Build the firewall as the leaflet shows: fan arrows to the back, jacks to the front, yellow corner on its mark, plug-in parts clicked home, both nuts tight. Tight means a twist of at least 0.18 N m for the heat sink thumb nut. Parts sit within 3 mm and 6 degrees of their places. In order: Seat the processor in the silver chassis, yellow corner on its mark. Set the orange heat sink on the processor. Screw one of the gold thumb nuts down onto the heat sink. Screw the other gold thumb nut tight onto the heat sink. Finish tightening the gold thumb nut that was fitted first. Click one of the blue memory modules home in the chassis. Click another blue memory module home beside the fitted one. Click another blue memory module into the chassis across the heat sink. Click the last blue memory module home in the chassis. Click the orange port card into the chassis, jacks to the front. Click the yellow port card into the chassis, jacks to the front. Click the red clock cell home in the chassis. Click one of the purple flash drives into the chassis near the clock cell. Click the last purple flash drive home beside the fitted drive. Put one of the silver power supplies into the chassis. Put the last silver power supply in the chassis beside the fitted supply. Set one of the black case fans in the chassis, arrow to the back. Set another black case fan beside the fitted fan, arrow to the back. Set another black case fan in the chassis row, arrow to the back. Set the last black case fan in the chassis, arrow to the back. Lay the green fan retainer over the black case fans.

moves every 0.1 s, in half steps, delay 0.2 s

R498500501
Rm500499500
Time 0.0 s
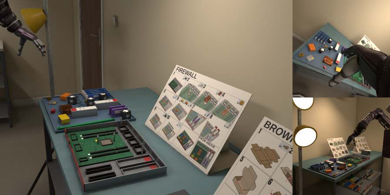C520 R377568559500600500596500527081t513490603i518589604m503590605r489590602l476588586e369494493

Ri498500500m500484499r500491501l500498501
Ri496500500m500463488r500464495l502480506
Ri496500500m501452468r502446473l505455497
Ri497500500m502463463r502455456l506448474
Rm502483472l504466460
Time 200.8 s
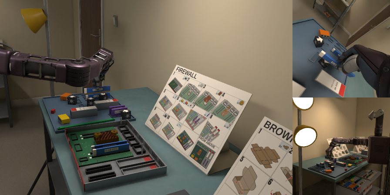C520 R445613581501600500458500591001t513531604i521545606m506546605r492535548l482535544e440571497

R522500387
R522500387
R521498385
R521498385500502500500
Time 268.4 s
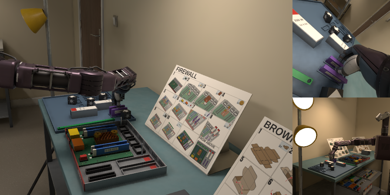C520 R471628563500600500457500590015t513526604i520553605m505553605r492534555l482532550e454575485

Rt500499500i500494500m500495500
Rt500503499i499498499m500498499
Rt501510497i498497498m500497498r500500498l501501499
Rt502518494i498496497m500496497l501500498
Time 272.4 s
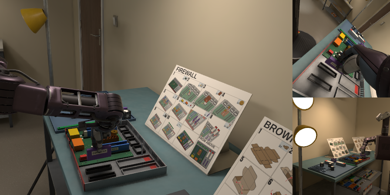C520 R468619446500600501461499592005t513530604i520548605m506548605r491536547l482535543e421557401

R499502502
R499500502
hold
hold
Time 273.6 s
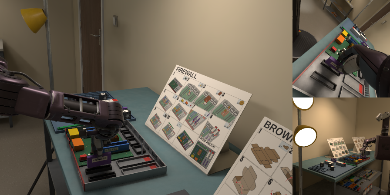C520 R468623446500600500461500592005t513530604i520548605m506548605r491536547l482535543e423558402

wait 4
R499502502498500499500
R496506501496500499500
R494508502493500498500
R494510502
R496510501
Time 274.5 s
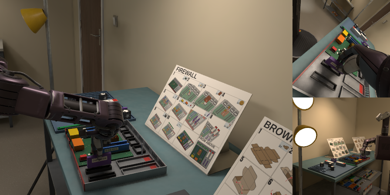C520 R468624446500600499461501592005t513530604i520548605m506548605r491536547l482535543e423558402

R498512501
R499512502
R499512502
R499498502
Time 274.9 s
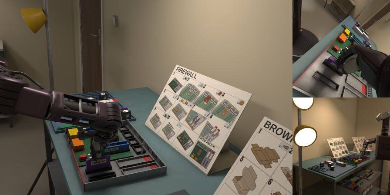C520 R467626446501600497461503592005t512530604i520548605m506548605r491536547l482535543e423557402

hold
hold
hold
hold
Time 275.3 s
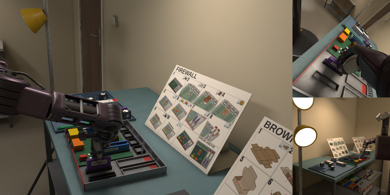C520 R467627446501600497461503592005t512530604i520547605m506548605r491536547l482535543e423558402

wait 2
R498502501
R498508501
R499510502
R499508502
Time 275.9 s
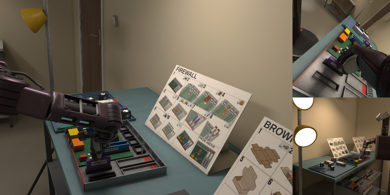C520 R467627446501600497461503592005t513530604i520548605m506548605r491536547l482535543e423558402

R499504502498502501500
hold
hold
R500506500
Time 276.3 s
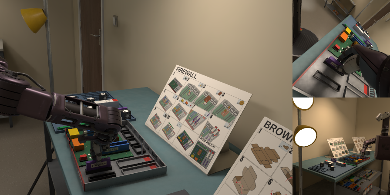C520 R467628446501600497461503592005t513530604i520547605m506548605r491536547l482535543e423558402

R500512500t504525489i497487495m499488494r500500501l500499501
R500518500t506537477i496481490m498482489
R502522499t507540473i495479489m498480488
R501522498r500501499l500500499
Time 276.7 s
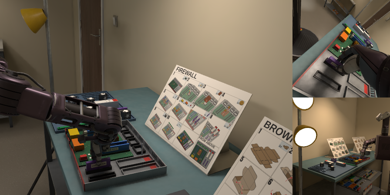C520 R467629446501600497462503592005t513530604i520547605m506547605r491536547l482535543e424558402

Ri496478488
hold
hold
R500512500t506534480i496482491m499483491
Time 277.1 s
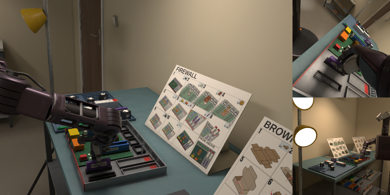C520 R467630446501600497462503592003t512531604i520547605m505547604r491536547l481535543e424558403

R500504500t504528485i497485493m499486493
R500498500t504525489i497487495m499488495
R499492502t503522490i497489495m499489495
Rt502519492i497489496m499490495
R499494502t502518493i499490496m500490495
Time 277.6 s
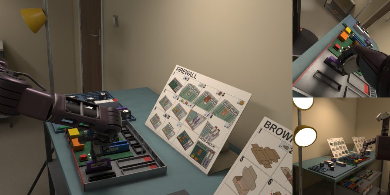C520 R467629446500600497462503592004t513531604i520547605m506548605r491536547l481535543e424558403

Rt502517493m499491495
Rt502516494i499491497m499491496
hold
Rt501508497i499496498m500496498
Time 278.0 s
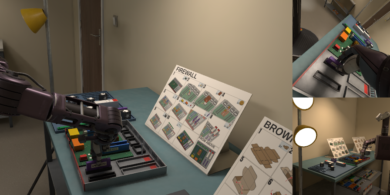C520 R467629446500600496462503592005t512530604i520548605m505548605r491536547l481535543e424558402

R498496501t500501500i500500499m499500500
Rt500498500i500502500m499502500
Rt500496500i500504500m500504500
R499486502t500493500i500508500m500507499r500500501l500500501
R499466504i499507500r500500503l501499504
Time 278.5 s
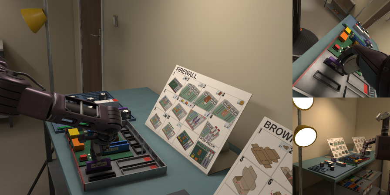C520 R467628446500600496462503592009t512528604i521550606m505550606r491536547l481535543e423558402

R499454517501498498500t500498500i499503500m500503500r500499503l501499503
R498456536r500498506l501499505
R502466562503498495500
R503476587505500494500r500500503l500499503
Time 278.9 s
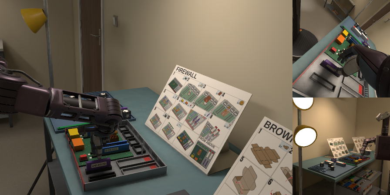C520 R467622448502600497461503592021t512523604i520556605m505556605r491536550l482534546e422557402

R505486605504500493500r500500502
R505494611504498493500l500500501
R503498614506498492500
R503500612506498492500
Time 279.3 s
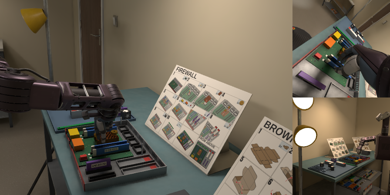C520 R468617466506600499461503592019t513524604i520555605m505555605r492535554l482533549e427557405

R503500612506498492500r500499501
R503500614503498491500
R505500611505500490500
R505500611506500492500
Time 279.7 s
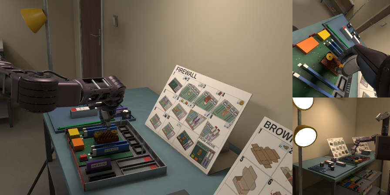C520 R470617488511599503459502591019t513524604i520555605m505555605r492534555l482533550e437561414

R504498610506498492500
R503498612506498492500
R503500612505498490500
R503500612503498491500e532516584
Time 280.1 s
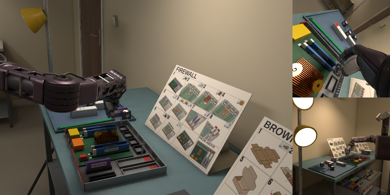C520 R472617511517598506459502591019t513524604i520555605m505555605r492533556l482533550e447566428

R505500611503498491500e527512590
R504502610506498492500e524508591
R502508608506500492500
R504512601506500492500
